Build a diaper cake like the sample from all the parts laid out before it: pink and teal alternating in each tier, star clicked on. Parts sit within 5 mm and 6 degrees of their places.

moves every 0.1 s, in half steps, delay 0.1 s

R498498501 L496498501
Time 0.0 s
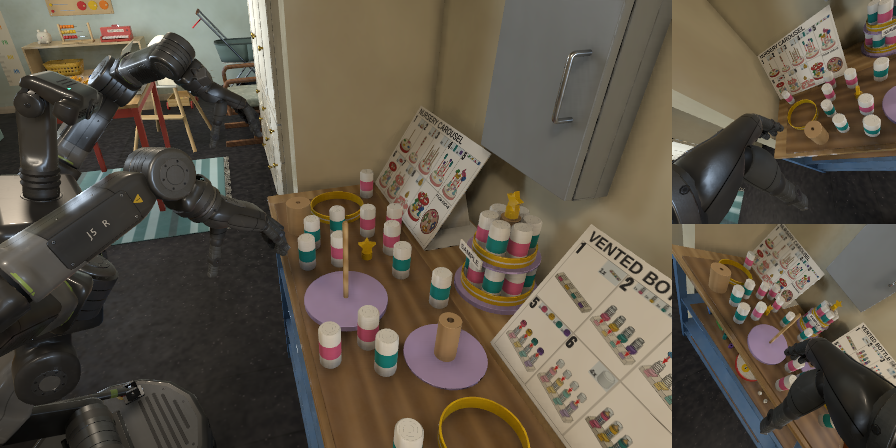C532 R458607397500600500579500562096t515488623i521606624m504606625r487607622l472604602e395577319 L437589493500600500422500438096t515512623i521394624m504394625r487393622l472396602e358563526

R496492499e507504496 L496492499e506502500
R493478498e517502488 L493476498e513504502
R493460498501500497500e524490482 L492458496501500497500e517498501
R495446497e527476481 L492444496e516488497
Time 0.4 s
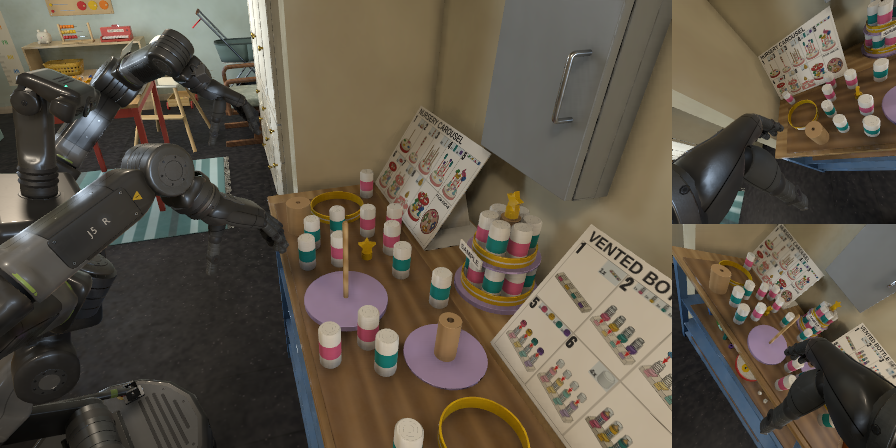C532 R457605397500600500579500562096t515488623i521606624m504606625r487607622l472604602e397578318 L437587493500600500422500438096t515512623i521394624m504394625r487393622l472396602e359563526

R495438497e529464485 L493436498e516480491
R496440499e526460490 L496442499e511476488
R497448503e520460491 L499450503e507474489
R499454503e517462493 L501458502e505476490
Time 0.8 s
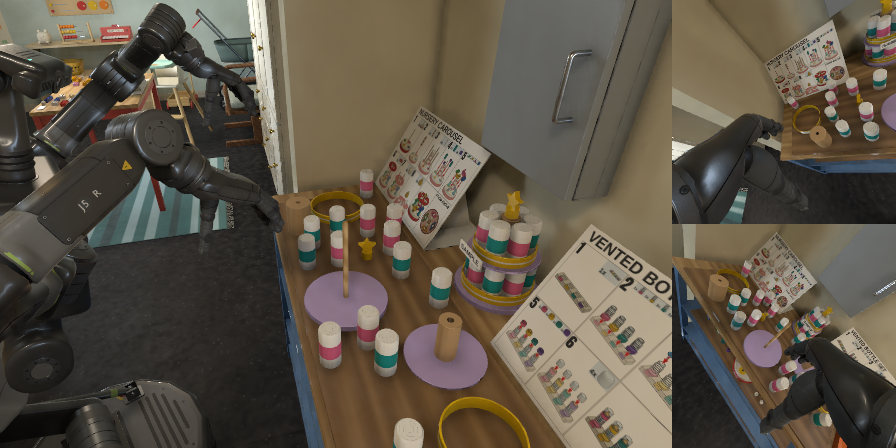C532 R457594396501600501579499562096t515488623i521606624m504606625r487607622l472604602e402572315 L436575492501600500422501438096t515512623i521394624m504394625r487393622l472396602e361560525

R499458503e514462491 L499458503e505476490
R499454503e515460493 L498456501e505474488
R499454503e515460493 L499456503e505474488
R499454503e515462495 L501456502e506476487
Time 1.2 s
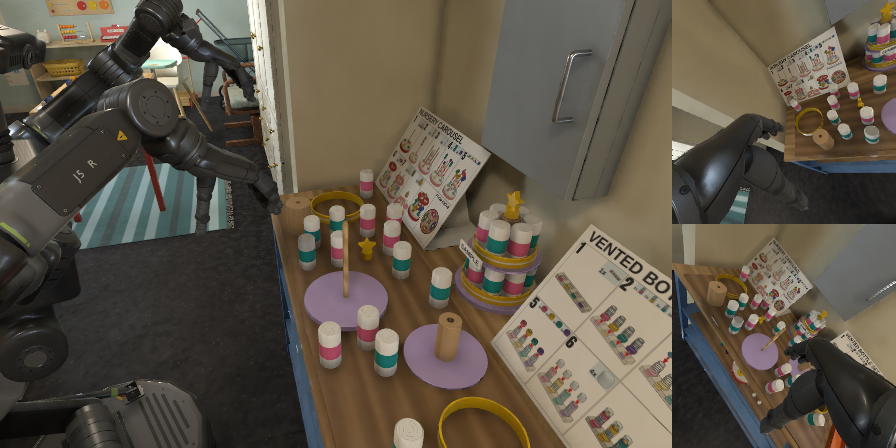C532 R457584396501600500579499562096t515488623i521606624m504606625r487607622l472604602e406561314 L436565492501600500422501438096t515512623i521394624m504394625r487393622l472396602e362553522

R501458502e518464496 L501460504e510482486
R501464504e518468496 L501466504e511488488
R501476504498500501500e518478496 L501480504498500501500e514500491
R499492504e515494500 L501494504e515512493
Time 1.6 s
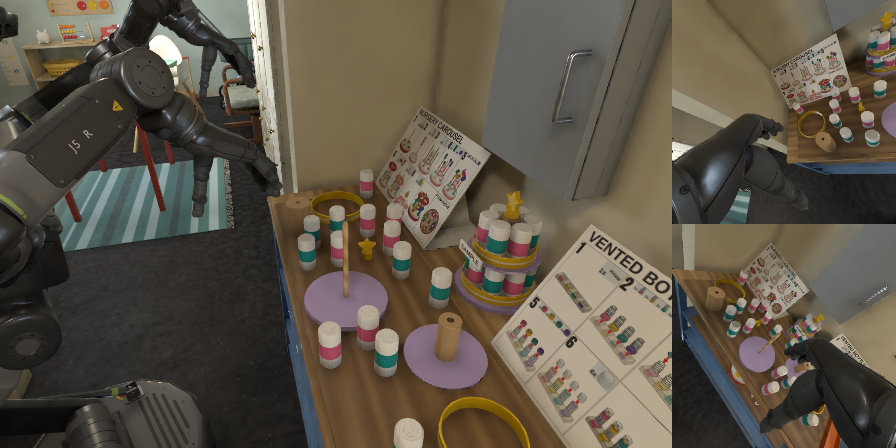C532 R457577397500600500579500562096t515488623i521606624m504606625r487607622l472604602e409555313 L437559493500600500422500438096t515512623i521394624m504394625r487393622l472396602e364551520

hold
hold
hold
R498494501
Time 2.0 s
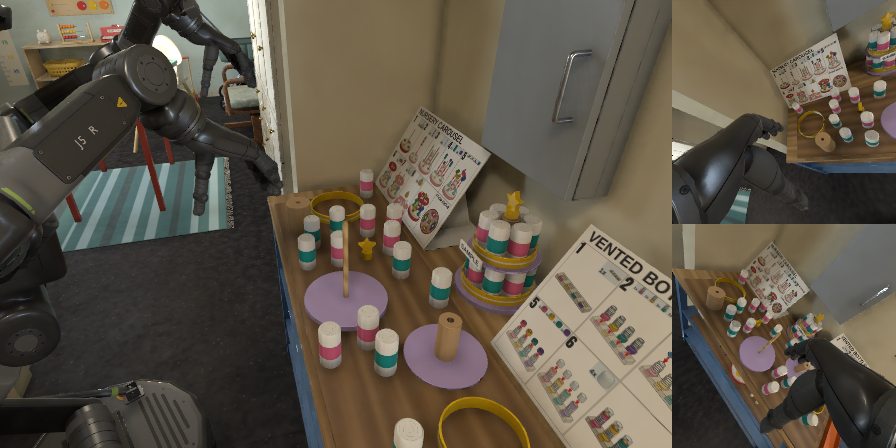C532 R458578397500600500579500562096t515488623i521606624m504606625r487607622l472604602e410555314 L438560493500600500422500438096t515512623i521394624m504394625r487393622l472396602e365553520

hold
B504496494
B512489483
B521479469
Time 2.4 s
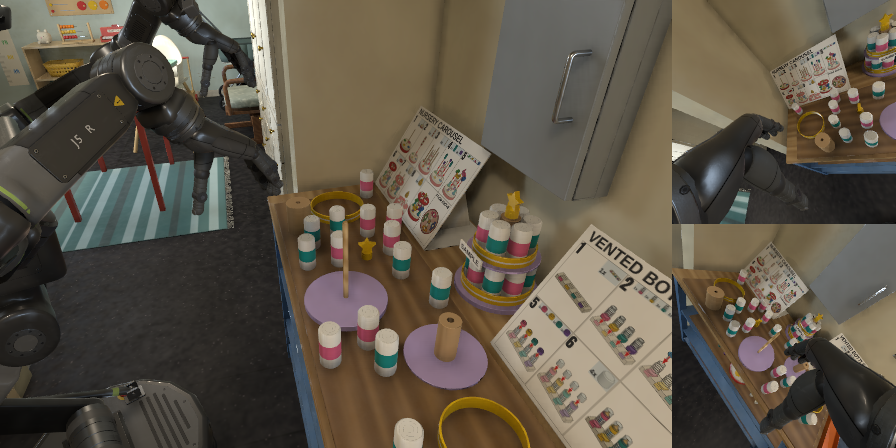C532 R458577394501600499580500560096t515488623i521606624m504606625r487607622l472604602e411555312 L440559491501600500420500439096t515512623i521394624m504394625r487393622l472396602e370553519

L510502499501500502500 B530469455
B537460444
B542455437
B544453433
